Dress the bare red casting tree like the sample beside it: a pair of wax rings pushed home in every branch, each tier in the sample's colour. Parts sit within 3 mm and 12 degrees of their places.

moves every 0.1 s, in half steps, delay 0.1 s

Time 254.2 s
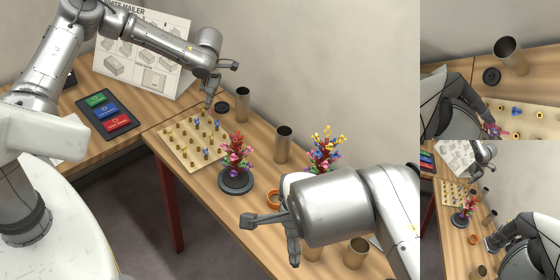C545 R530639344500600500513500599104t509490633i525612635m507613635r489613631e553601237 L499700498478591465474460412007t516465634i517432635m507452570r489455562e422607474

L541480460486554484500t500493498
L540480456489554485500t500493498
L536478453493554484500t500493498
L533478451494556481500t500493498e500500500
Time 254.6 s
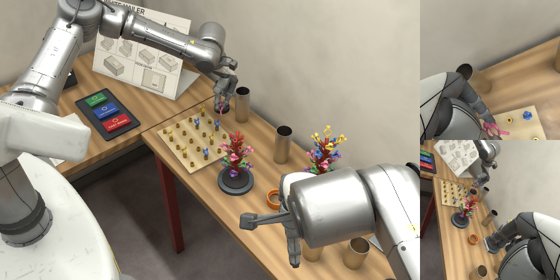C545 R530639344500600500513500599104t509490633i525612635m507613635r489613631e553601237 L508695489474591467438458434007t516465634i517432635m507452570r489455562e422608474

L527480451495556478500t500493498
L526480449495554478500t500493498
L521482449496552476500t500493498
L519484448495552474500t500493498
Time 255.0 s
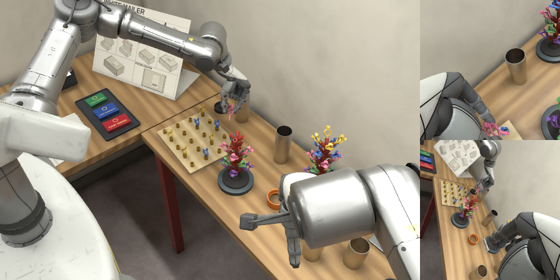C545 R530639344500600500513500599104t509490633i525612635m507613635r489613631e553601237 L515691479476594475411468467007t516465634i517432635m507452570r489455562e420608475

L514486448494550472500t500493498
L510490448492546471500t500493498
L506496449492542471500t500493498
L504502450491536474500t500493498
